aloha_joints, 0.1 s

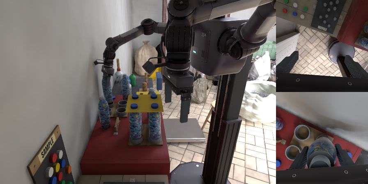R joints 99 43 -120 66 -56 13 100, 644 -350 1101, 24 7 -97, 28 -96 0, 62. L joints -17 135 11 97 -71 40 116, 455 428 1309, 0 0 -100, 0 -100 0, 110. Torso joints 934. Base. Camera 665 882 1602, -18 -88 -43, -97 22 -4
[-0.300, 2.353, 0.195, 1.699, -1.243, 0.704, 2.023, 1.00, 1.729, 0.759, -2.093, 1.145, -0.977, 0.232, 1.749, 0.56, 0.934, 0.000, 0.000, 0.000]

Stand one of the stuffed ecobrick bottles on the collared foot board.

[-0.302, 2.353, 0.196, 1.698, -1.242, 0.704, 2.023, 1.00, 1.693, 0.750, -2.089, 1.129, -0.950, 0.223, 1.749, 0.46, 0.934, 0.000, 0.000, 0.000]
